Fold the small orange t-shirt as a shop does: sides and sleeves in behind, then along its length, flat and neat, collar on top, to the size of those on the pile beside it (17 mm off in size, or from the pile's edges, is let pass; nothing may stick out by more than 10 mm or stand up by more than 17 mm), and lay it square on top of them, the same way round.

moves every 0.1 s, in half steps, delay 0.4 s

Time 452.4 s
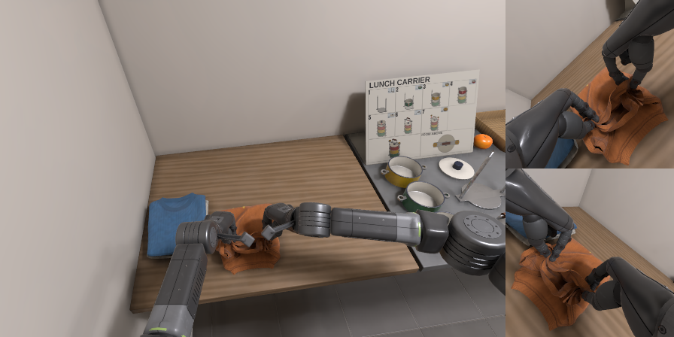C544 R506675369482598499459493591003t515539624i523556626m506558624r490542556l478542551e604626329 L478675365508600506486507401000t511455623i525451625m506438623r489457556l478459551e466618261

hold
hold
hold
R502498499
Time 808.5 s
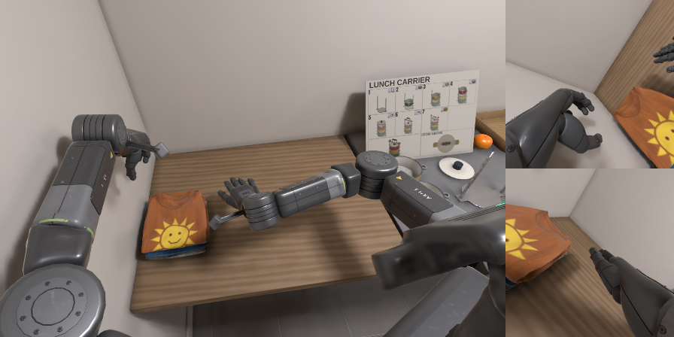C544 R485668383493598519467480592030t555604575i527644596m505654602r483642602l460623585e571628378 L424620384473596506489503401046t515483625i524423625m506422625r490459565l478461560e444580280

R494498501500498500500
R485498502503494501500
R476498503503490501500
R472498503503490501500
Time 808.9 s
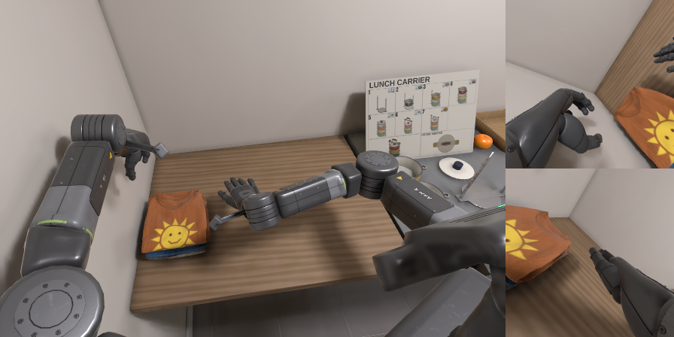C544 R485667383493598519467480592030t555604575i527644596m505654602r483642602l460623585e571628378 L424619383473596506489503401046t515483625i524423625m506422625r490459565l478461560e444580280

R465498505503488501500
R461498505504486502500
R458500507504484502500
R453500508504484502500
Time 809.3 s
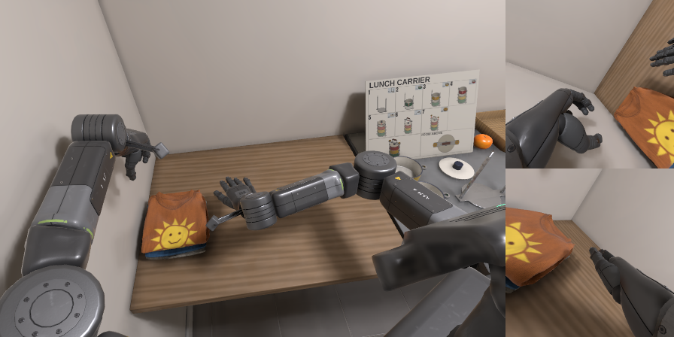C544 R481667383492598520463479590030t555604575i527644596m505654602r483642602l460623585e570628378 L424620383473596506489503401046t515483625i524423625m506422625r490459565l478461560e444580280

R450500510506484501500
R445500510507482503500
R445500510507480503500e471494487
R444502511505480504500
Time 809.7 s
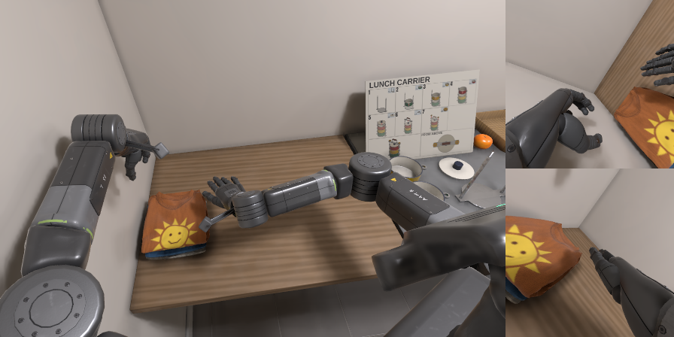C544 R473668385490597521455477586030t555604575i527644596m505654602r483642602l460623585e567628377 L424620383473596506489503401046t515483625i524423625m506422625r490459565l478461560e444580280

R444504511504482502500
R443508510504482502500
R444510509507482503500
R447512509507482503500
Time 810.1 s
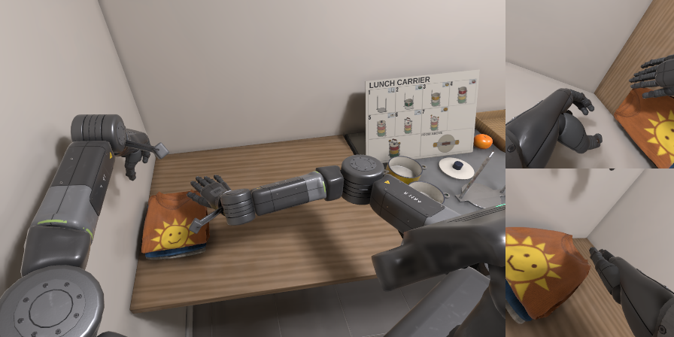C544 R462668387486596523445473579030t555604575i527644596m505654602r483642601l460623585e562627374 L424620383473596506489503401046t515483625i524423625m506422625r490459565l478461560e444580280

R450516510507482503500
R452516511504484502500
R456516508504486502500
R459516506504488502500
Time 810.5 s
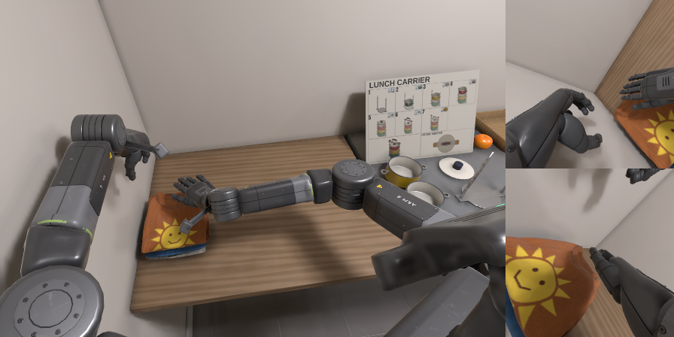C544 R451670389482596524436471571030t555604575i527644596m505654602r483642601l460623585e555627371 L424620383473596506489503401046t515483625i524423625m506422625r490459565l478461560e444580280

R464514506504488502500
R470514505504490502500
R475510506502492503500
R480508503502494503500
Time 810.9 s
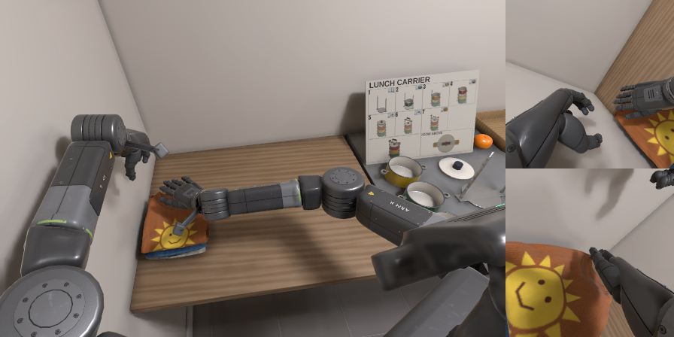C544 R441674391479595524429468563030t555604575i527644596m505654602r483642601l460623585e549629366 L424620383473596506489503401046t515483625i524423625m506422625r490459565l478461560e444580280

R489502502
hold
hold
hold
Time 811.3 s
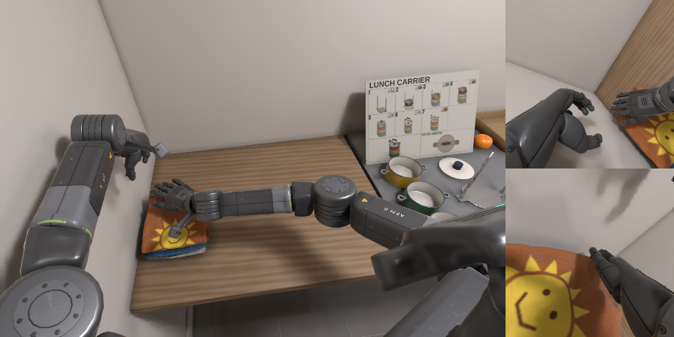C544 R435677392477594524426467558030t555604575i527644596m505654602r483642601l460623585e544630361 L424620383473596506489503401046t515483625i524423625m506422625r490459565l478461560e444580280

R504500500
R503504501
R503508501r500499500
R502508499r499503496
R502510496
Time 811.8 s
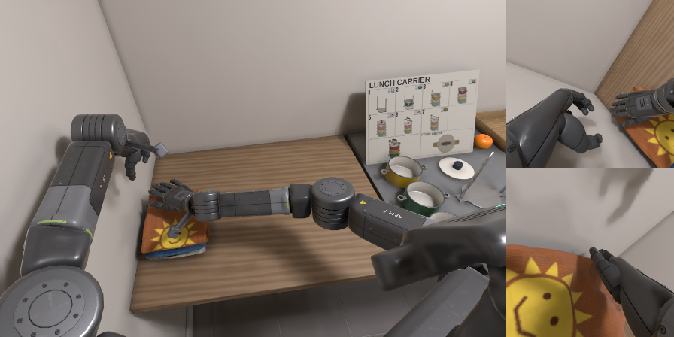C544 R434677392476594525425466557030t555604575i527644596m505654602r483642601l460623585e543631359 L424620383473596506489503401046t515483625i524423625m506422625r490459565l478461560e444580280

R503510498
R504510500
R504508500r500503496
R503508498
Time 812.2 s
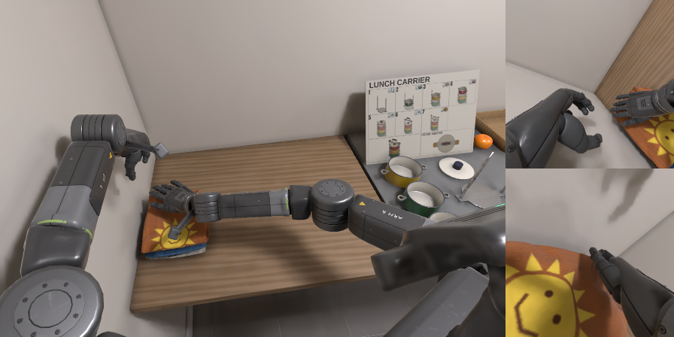C544 R433679392476594525425466557030t555604575i527644596m505654602r483641603l460623585e542632359 L424620383473596506489503401046t515483625i524423625m506422625r490459565l478461560e444580280

R502508499
R503508501e494498494
R503508501
R504508500
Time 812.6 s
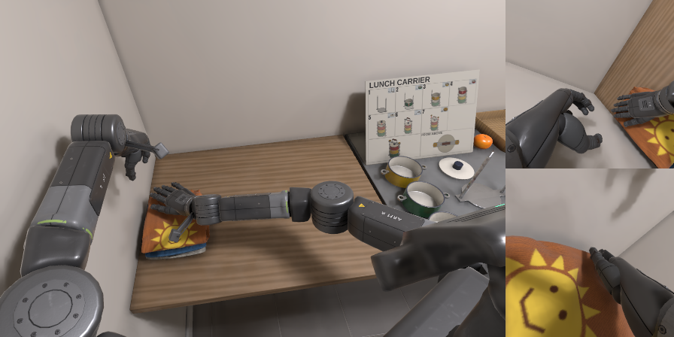C544 R434681392476594525425466557030t555604575i527644596m505654602r482642601l460623585e542633358 L424620383473596506489503401046t515483625i524423625m506422625r490459565l478461560e444580280

R503508498
R503508498
R502508499
R503510498
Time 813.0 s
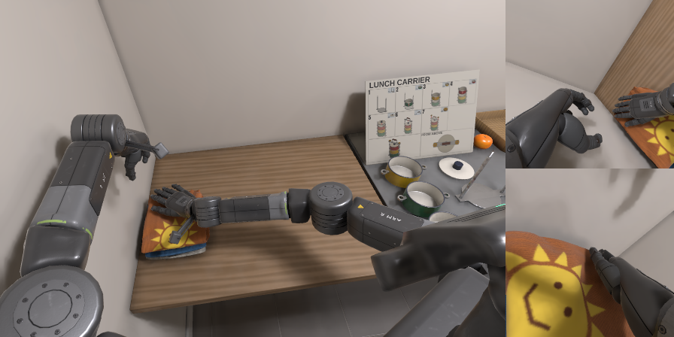C544 R433683392476594525425466557030t555604575i527644596m505654602r483642601l460623585e542633358 L424620383473596506489503401046t515483625i524423625m506422625r490459565l478461560e444580280

R503510498
R504508500
R504508500
R503506498
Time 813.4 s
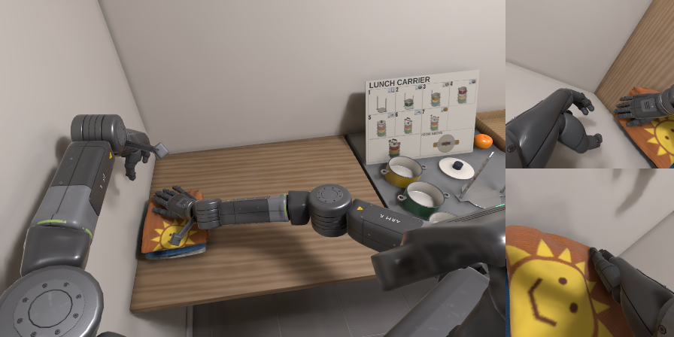C544 R433686392476594525425466557030t555604575i527644596m505654602r483642601l460623585e541634357 L424620383473596506489503401046t515483625i524423625m506422625r490459565l478461560e444580280

hold
Ri500499501
hold
Rt501500500
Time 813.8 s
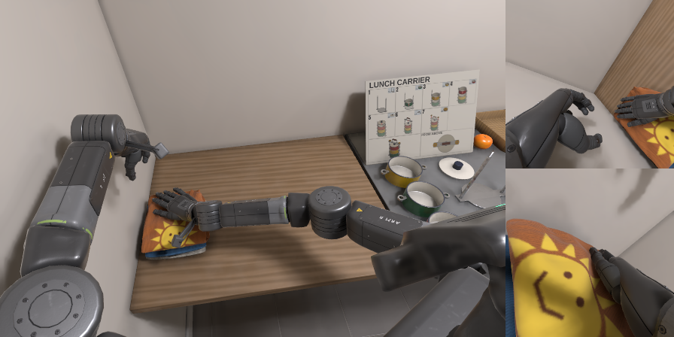C544 R434688392476594525425466557030t555604575i527644596m505654602r483642601l460623585e541635356 L424620383473596506489503401046t515483625i524423625m506422625r490459565l478461560e444580280

R503498501
hold
R503500498
R503502498
hold
Rt500500499
R504502500i501498502m500500499
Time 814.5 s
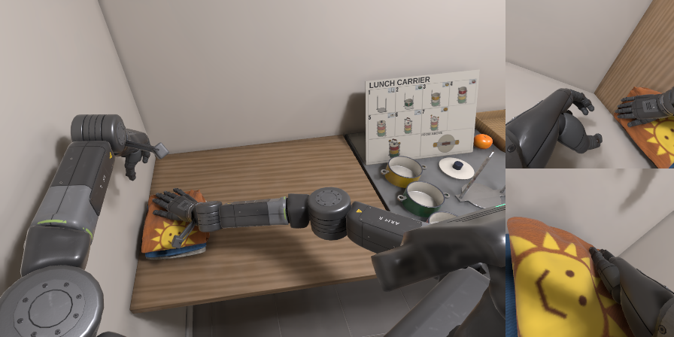C544 R433688392476594525426465557030t556604574i527644596m505654602r483642601l460623585e541636356 L424620383473596506489503401046t515483625i524423625m506422625r490459565l478461560e444580280

hold
Rm500499500
Rt500500501
hold
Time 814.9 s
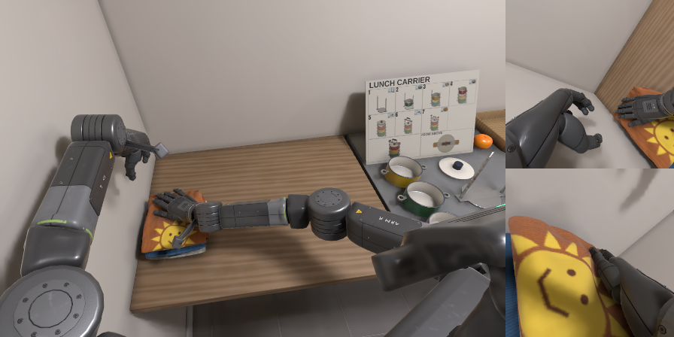C544 R433689392475594525426465557030t555604574i527644596m505654602r483642601l460623585e541636356 L424620383473596506489503401046t515483625i524423625m506422625r490459565l478461560e444580280

Ri500498503
R503496498
R503486498
R503472498
